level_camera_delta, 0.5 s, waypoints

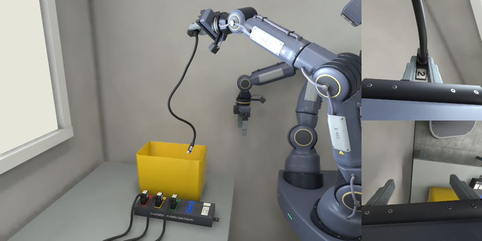R 293 398 1205, 0 100 0, -4 0 -100, 110. L 51 -48 1001, -59 7 80, -68 -58 -45, 19. Camera 673, 0 28 96, 100 1 0

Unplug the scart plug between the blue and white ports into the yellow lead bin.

R500500501500500500500 L529489678523496510481
